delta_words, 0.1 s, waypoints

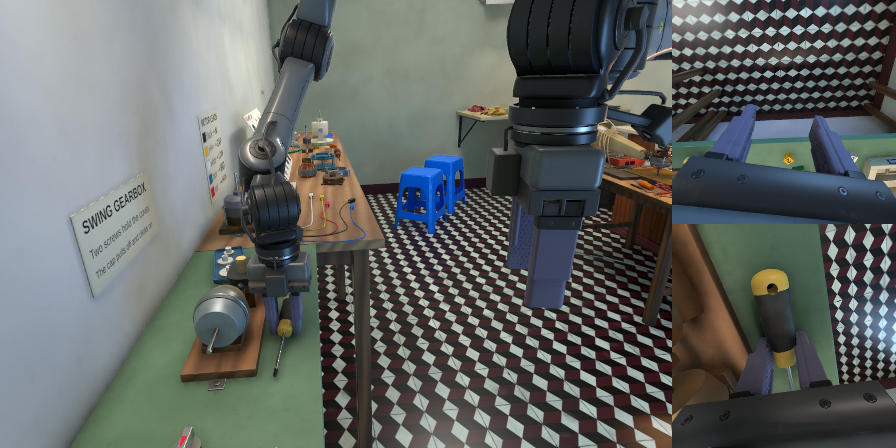R -102 393 583, 0 100 0, 100 0 -2, 28. L 174 183 338, 0 100 0, -17 0 -98, 62. Base. Camera 409, -2 35 94, 100 4 0

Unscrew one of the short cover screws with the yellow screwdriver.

R right 0 tipleft 1 close 28 L ccw 1 B500500500
